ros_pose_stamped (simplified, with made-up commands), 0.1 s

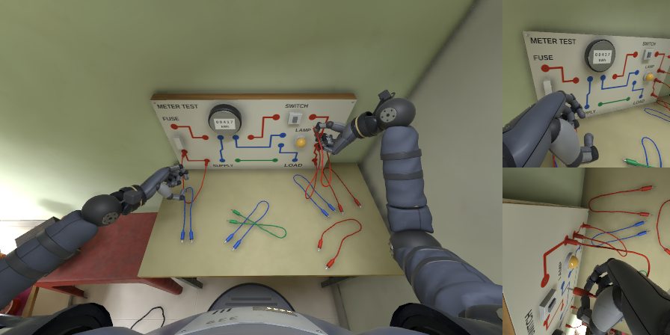R 590 -202 287, 49 83 -25, -3 -27 -96, 1, tips 18 34 106, 19 56 108, 6 45 63, -10 42 56, -22 41 51. L 450 203 192, 19 -67 -72, -97 0 -25, 16, tips 17 -25 106, 17 -69 108, 6 -43 74, -10 -40 66, -22 -39 60. Base. Head 0 52. Camera 126 0 694, 62 0 -78, 0 -100 0
right_pose: {position: {x: 0.5902, y: -0.2021, z: 0.2871}, orientation: {x: -0.774, y: 0.165, z: -0.194, w: 0.579}}
right_gripper: {position: 0.0013}
right_thumb: {thumb_x: 0.0175, thumb_y: 0.0341, thumb_z: 0.1063}
right_index: {index_x: 0.0193, index_y: 0.0561, index_z: 0.1081}
right_middle: {middle_x: 0.0064, middle_y: 0.0448, middle_z: 0.0632}
right_ring: {ring_x: -0.0104, ring_y: 0.0420, ring_z: 0.0562}
right_little: {little_x: -0.0218, little_y: 0.0415, little_z: 0.0510}
left_pose: {position: {x: 0.4503, y: 0.2028, z: 0.1919}, orientation: {x: 0.623, y: -0.687, z: 0.336, w: 0.165}}
left_gripper: {position: 0.0162}
left_thumb: {thumb_x: 0.0171, thumb_y: -0.0251, thumb_z: 0.1062}
left_index: {index_x: 0.0171, index_y: -0.0693, index_z: 0.1076}
left_middle: {middle_x: 0.0060, middle_y: -0.0433, middle_z: 0.0740}
left_ring: {ring_x: -0.0099, ring_y: -0.0405, ring_z: 0.0661}
left_little: {little_x: -0.0216, little_y: -0.0387, little_z: 0.0596}
base: {forward: 0.0000, left: 0.0000, turn_left: 0.000}
head: {pan: 0.000, tilt: 0.901}

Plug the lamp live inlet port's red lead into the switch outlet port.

right_pose: {position: {x: 0.6143, y: -0.2066, z: 0.2901}, orientation: {x: -0.766, y: 0.193, z: -0.213, w: 0.575}}
right_gripper: {position: 0.0000}
right_thumb: {thumb_x: 0.0181, thumb_y: 0.0420, thumb_z: 0.1031}
right_index: {index_x: 0.0205, index_y: 0.0473, index_z: 0.1030}
right_ring: {ring_x: -0.0106, ring_y: 0.0423, ring_z: 0.0559}
right_little: {little_x: -0.0214, little_y: 0.0414, little_z: 0.0510}
left_pose: {position: {x: 0.4499, y: 0.2028, z: 0.1915}, orientation: {x: 0.623, y: -0.687, z: 0.335, w: 0.166}}
left_gripper: {position: 0.0163}
left_thumb: {thumb_x: 0.0175, thumb_y: -0.0243, thumb_z: 0.1069}
left_index: {index_x: 0.0166, index_y: -0.0688, index_z: 0.1074}
left_middle: {middle_x: 0.0057, middle_y: -0.0432, middle_z: 0.0734}
left_ring: {ring_x: -0.0099, ring_y: -0.0406, ring_z: 0.0662}
left_little: {little_x: -0.0214, little_y: -0.0386, little_z: 0.0595}
head: {pan: -0.001, tilt: 0.901}
